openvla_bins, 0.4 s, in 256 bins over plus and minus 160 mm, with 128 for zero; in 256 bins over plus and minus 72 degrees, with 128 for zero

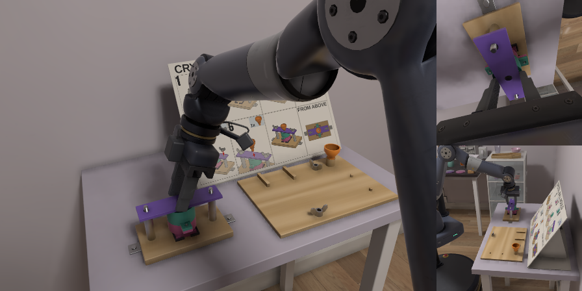R -72 94 599, -30 89 33, 38 43 -82, 39. Camera 450, -5 -88 -47

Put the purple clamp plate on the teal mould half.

128 127 127 128 128 128 121
